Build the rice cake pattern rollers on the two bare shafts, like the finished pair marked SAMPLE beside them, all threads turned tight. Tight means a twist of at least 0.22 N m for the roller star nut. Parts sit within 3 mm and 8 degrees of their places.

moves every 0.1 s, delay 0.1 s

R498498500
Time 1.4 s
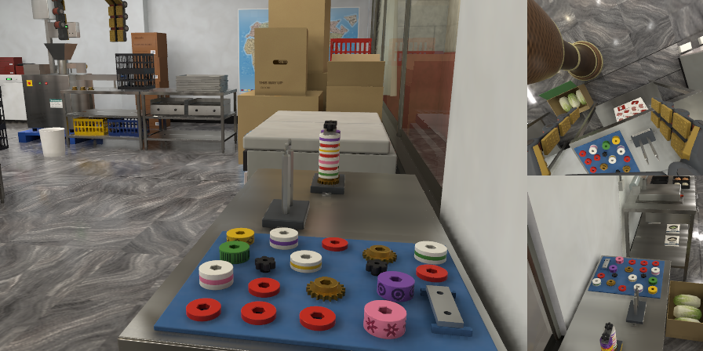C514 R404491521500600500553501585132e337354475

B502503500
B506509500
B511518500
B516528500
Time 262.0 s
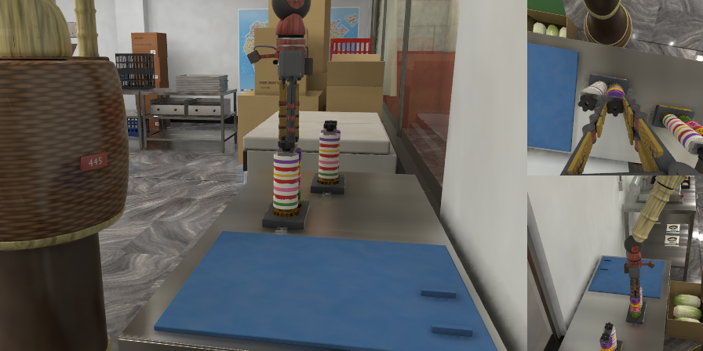C514 R512541513500600499508501600032e454383504

R499498499501553500500
R499499499501553499500
R499499499501553499500
R499498499500553499500
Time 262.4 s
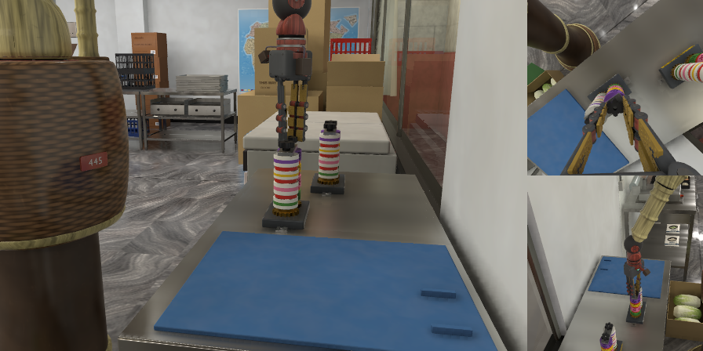C514 R512541513499600500577501564032e454383504

R499498499500553499500
R499498499500553499500
R499498499500552499500
R499498499500552499500
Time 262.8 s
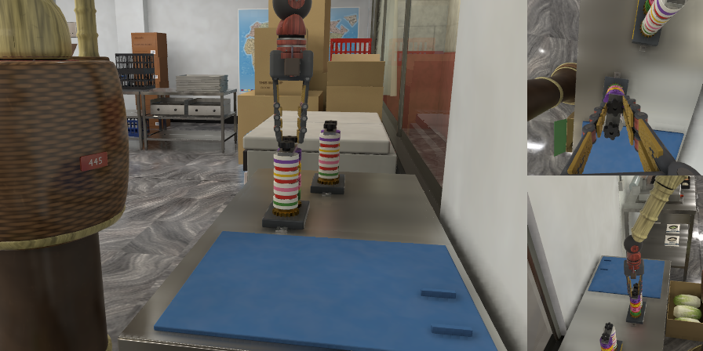C514 R512541513499600500599501490032e454383504

R499498499500551499500
R499498499500542499500
R499498499500531499500
R498498499500517500500
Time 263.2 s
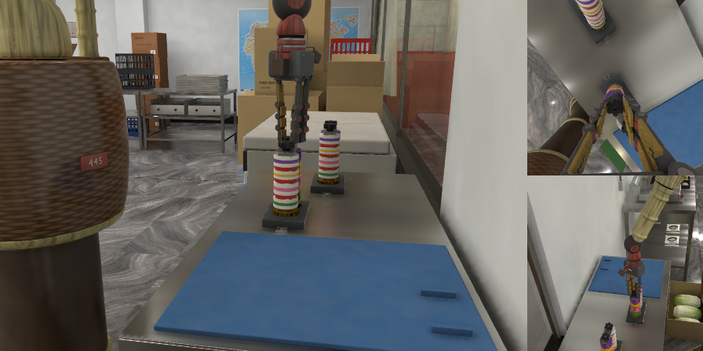C514 R512541513500600500571501429032e454383504

hold
hold
R498498499500500500510
R498498499500500500509
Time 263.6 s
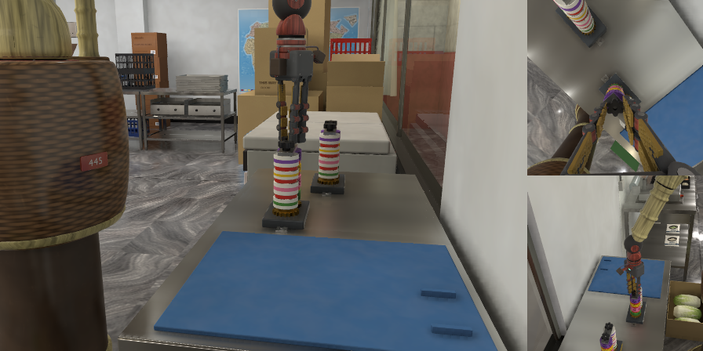C514 R512541513500600500563501422032e454383504

hold
hold
hold
R498499500
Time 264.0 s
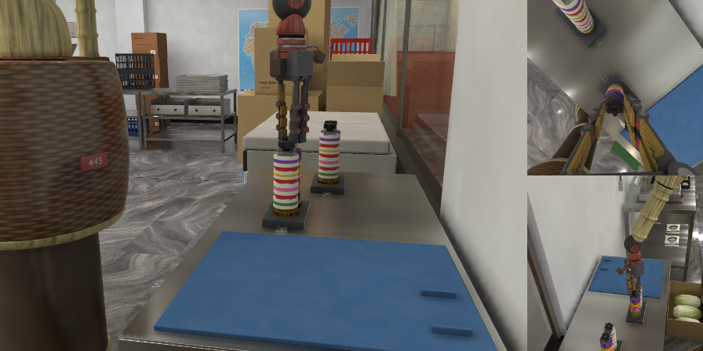C514 R512541513500600500563501422040e454383504

R498499501500496500500
R498498501500477499500
R499498500500458499500
R498498499500449500500
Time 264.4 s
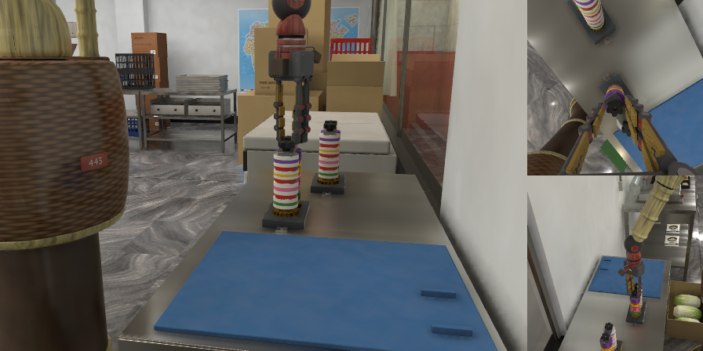C514 R512541513500600500585500447042e454383504

R498498499500447500500
R499498499500447500500
R499498499500448500500
R498498500500448499500
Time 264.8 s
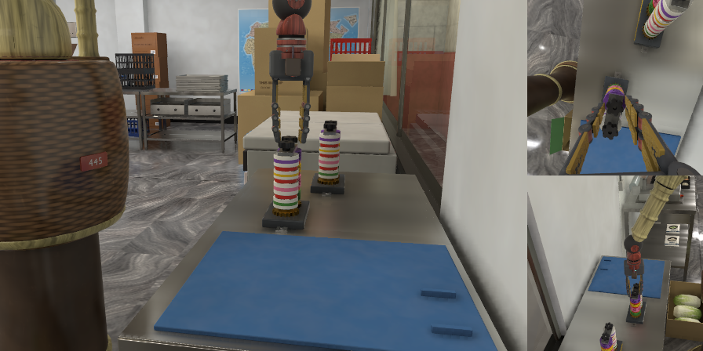C514 R512541513499600500597501523042e454383504

R498498500500447499500
R498498500500447500500
R498499499500447500500
R499499499500448500500
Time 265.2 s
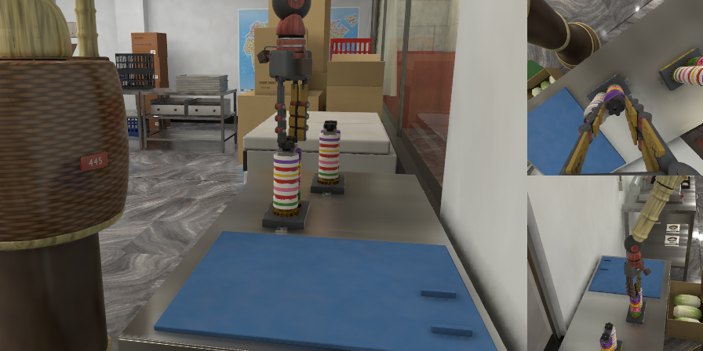C514 R512541513500600500559500580042e454383504

R499498499500448499500
R499498500500447499500
R498498500499447500500
R498498500499447500500
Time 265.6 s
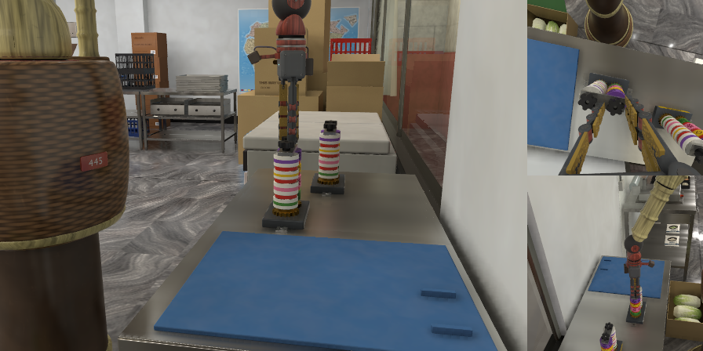C514 R512541513500600500484500599042e454383504

R499498500500448500500
R499498499500448500500
R499498499500447499500
R498498500500447499500
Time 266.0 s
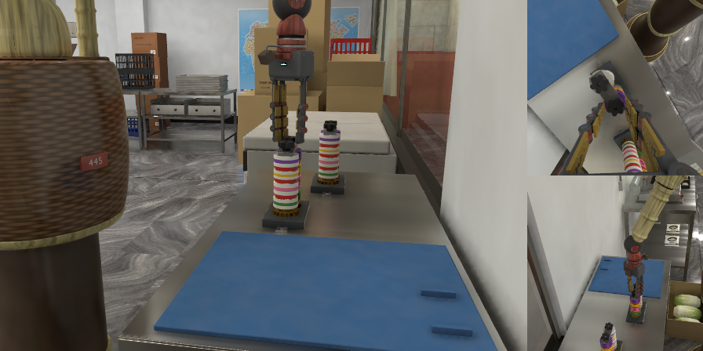C514 R512541513500600500418500558042e454383504

R498498500500449500460
R498498500500458500460
R498499500500470500460
R498499499500484500500
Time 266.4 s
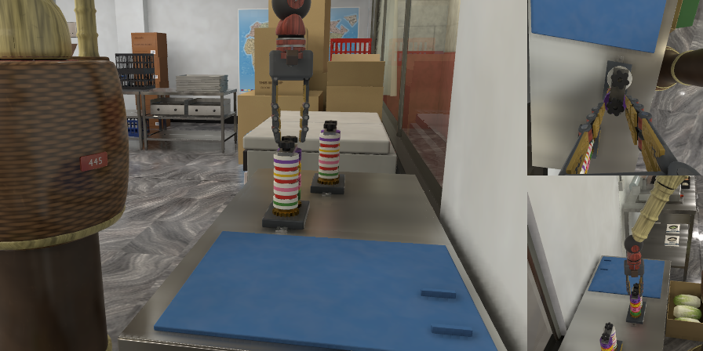C514 R512541513500600500400500493042e454383504

R499498499500494500460
hold
hold
R499498500500523500500
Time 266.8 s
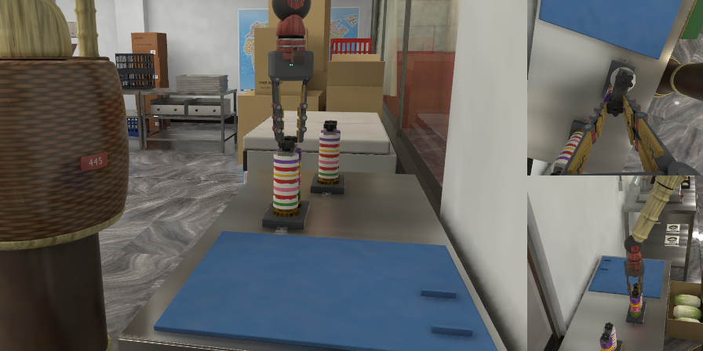C514 R512541513500600500401500483033e454383504

R499498500500544500500
R499498500500552500500
R499498500500552500500
R499498500500552500500
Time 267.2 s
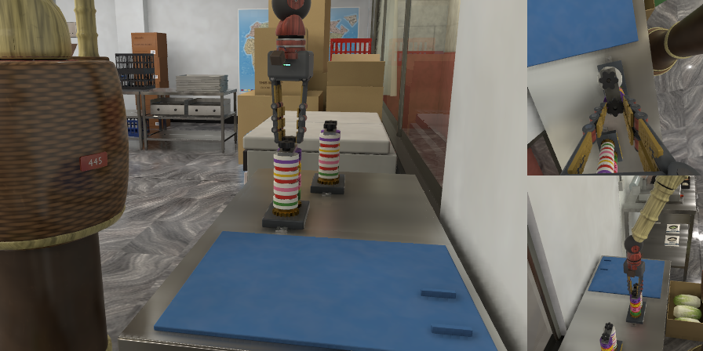C514 R512541513500600500410500544033e454383504

R499498500500553500500
R499498500500553500500
R499498500500552500500
R499498500500552500500
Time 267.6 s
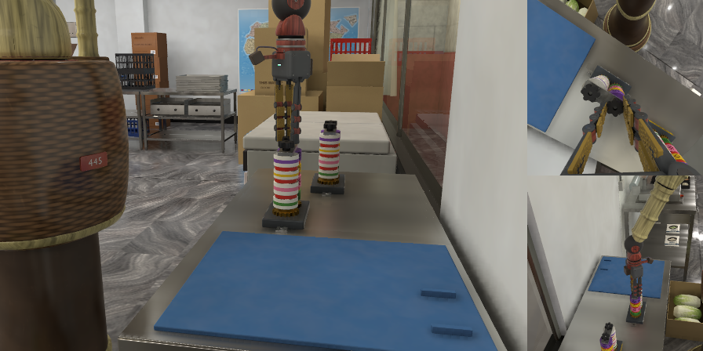C514 R512541513500600500468500595032e454383504

R499498499500552500500
R499498499500553500500
R499498499500553500500
R499498499500552500500
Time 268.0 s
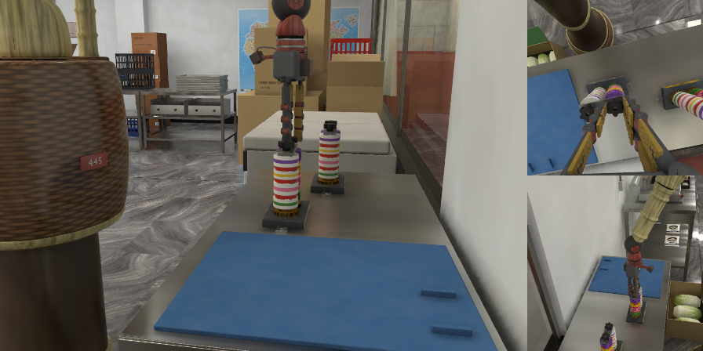C514 R512541513500600500545500589032e454383504

R499498499500552500500
R499498500500553500500
R499498499500553500500
R499498499500552500500
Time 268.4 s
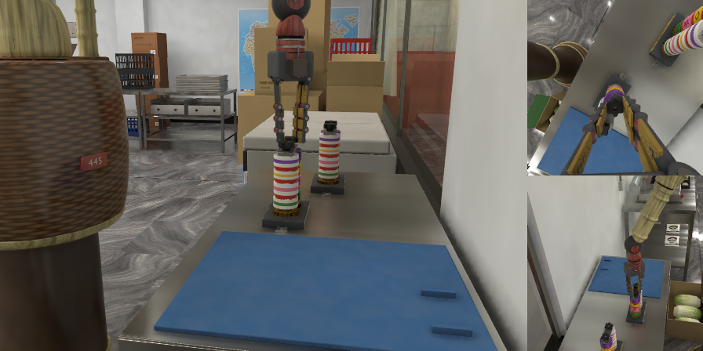C514 R512541513500600500595500531032e454383504

R499498499501551500500
R499498499501546500500
R499498499500539500500
R499498499500531500500
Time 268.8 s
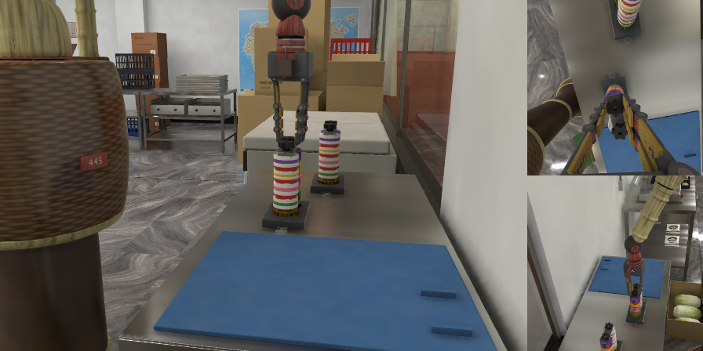C514 R512541513500600500592500460032e454383504

R499498500500524500500
R499498500500517500500
R499498499500511500500
R499498499500506500500
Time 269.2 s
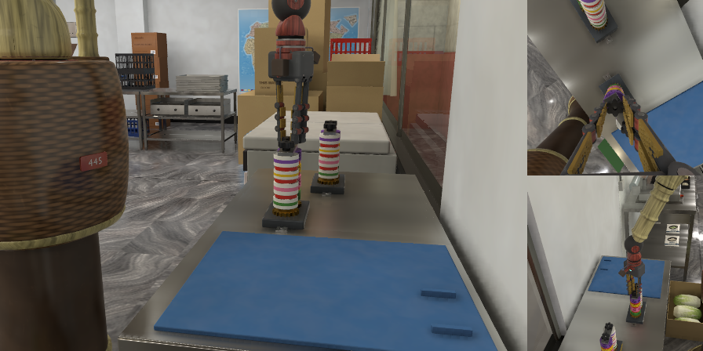C514 R512541513500600500574500433032e454383504

hold
hold
R499498499500501500510
R499498499500501500509
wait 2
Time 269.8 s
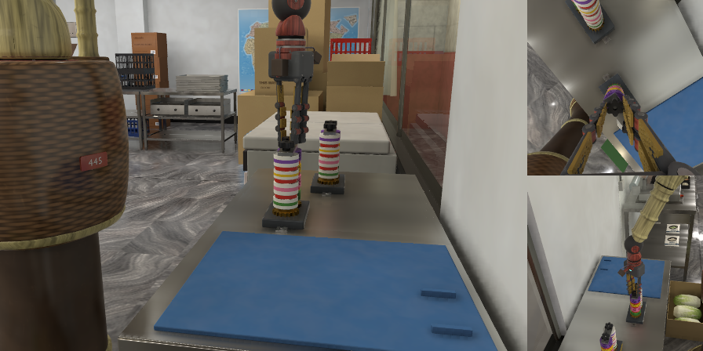C514 R512541513500600500573500431032e454383504

R498498500
hold
R497497500
R497491500
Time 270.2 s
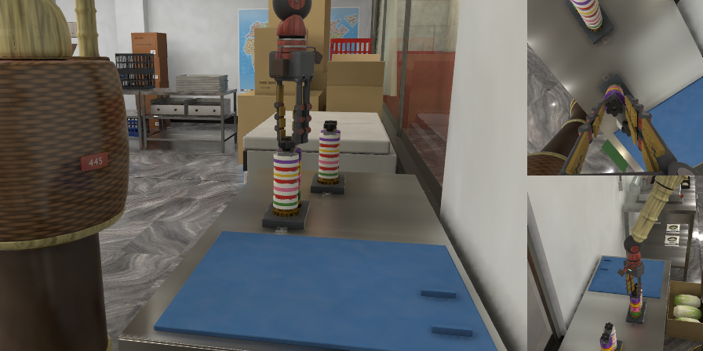C514 R512541513500600500572500431042e454383504

R498482499
R498468499
R495456499500500500540
R487450497500500500540
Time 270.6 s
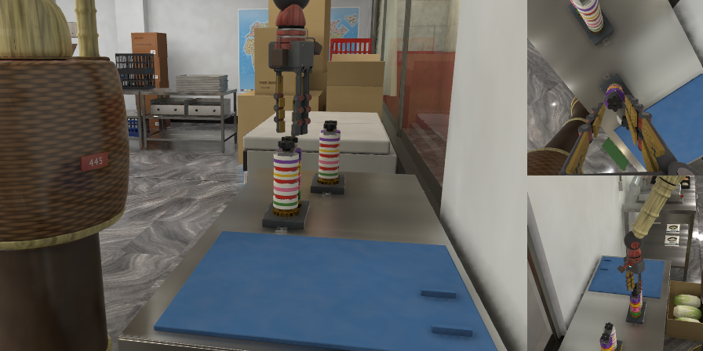C514 R512534513500600500572500431042e450379503

R476452493500500500540
R464460490500500501540
R458469488500500501540
R460477489500500501540
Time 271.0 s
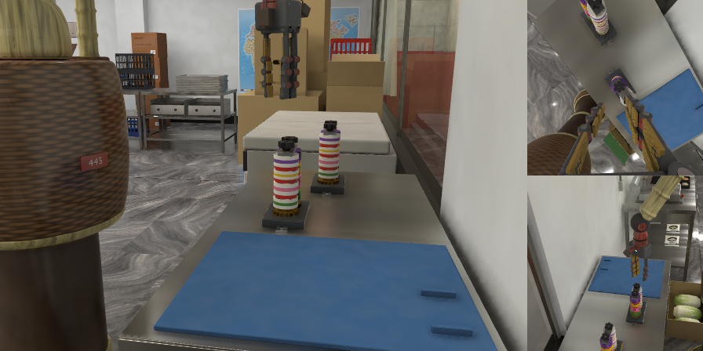C514 R503514511501600500572499431046e434365500

R466482491500500501537
R477488494
R487493496
hold
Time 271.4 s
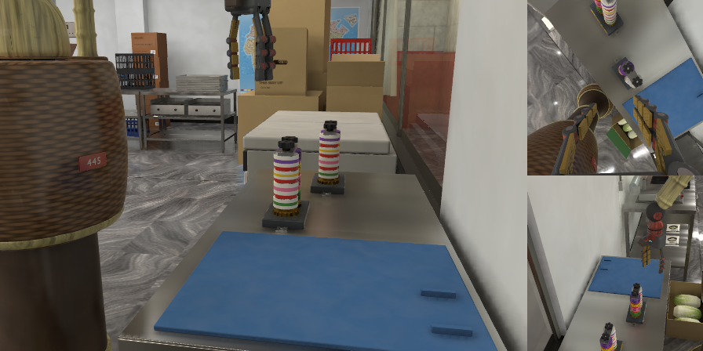C514 R488506507501600500572500431084e419357497

hold
R498499500
hold
hold
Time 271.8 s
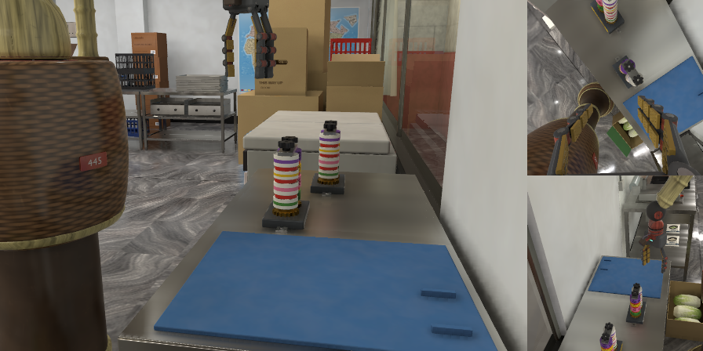C514 R488506507500600500572500431090e419357497

hold
R498498499
R498498499
hold
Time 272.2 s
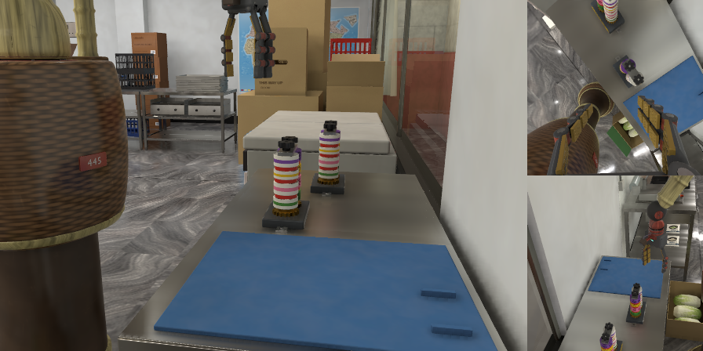C514 R487506507500600500572500431090e419357497

hold
hold
hold
hold
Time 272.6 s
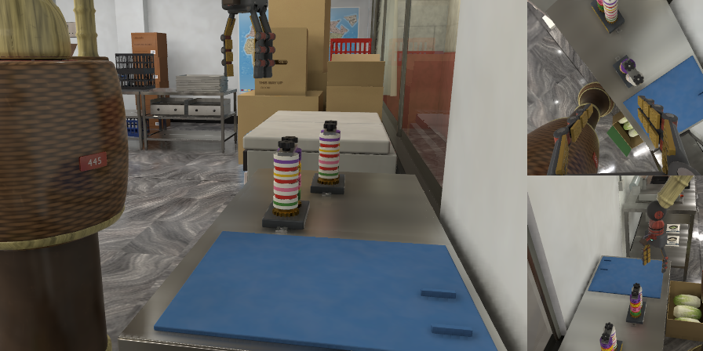C514 R487506507500600500572500431090e419357497

hold
hold
hold
hold
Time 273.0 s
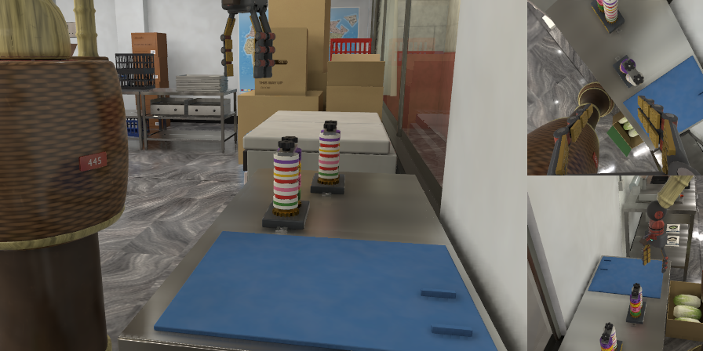C514 R487506507500600500572500431090e419357497

done
